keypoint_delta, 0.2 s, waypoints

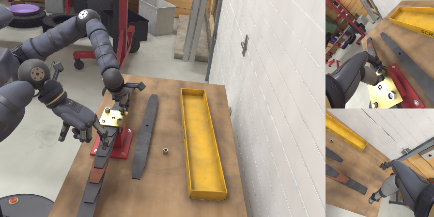R -169 572 715, 0 100 0, 100 0 -10, 96, tips 15 -12 123, 23 106 124, 6 106 125, -10 40 66, -21 39 60. L -99 743 1146, 1 100 0, -15 0 -99, 17, tips 14 -31 125, 24 -63 125, 6 -62 125, -10 -43 56, -22 -41 51. Base. Camera 892, 5 53 85, 100 -8 0

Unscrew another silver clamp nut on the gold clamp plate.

R500500500t500500500i500500500m500500500r500500500l501500500 L500500500481500498515500503t500505500i500497500m500494500r500501502l501502502
